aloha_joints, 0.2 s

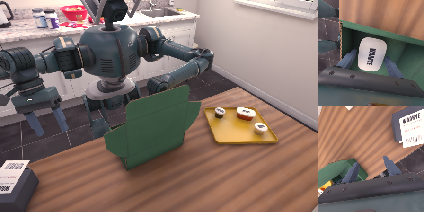R joints 105 76 -78 115 -85 93 -108, 430 -336 1059, 35 8 -93, -48 -84 -26, 70. L joints 92 20 -93 98 -88 88 -12, 428 30 896, -1 1 -100, 100 0 -1, 83. Torso joints 334. Base. Camera 938 -280 1473, -67 42 -61, 51 86 3
[1.599, 0.351, -1.621, 1.715, -1.544, 1.539, -0.206, 0.76, 1.827, 1.330, -1.365, 2.009, -1.482, 1.624, -1.883, 0.64, 0.334, 0.000, 0.000, 0.000]

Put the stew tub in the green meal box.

[1.663, 0.373, -1.569, 1.724, -1.476, 1.605, -0.216, 0.75, 1.827, 1.330, -1.365, 2.009, -1.482, 1.624, -1.883, 0.64, 0.334, 0.000, 0.000, 0.000]
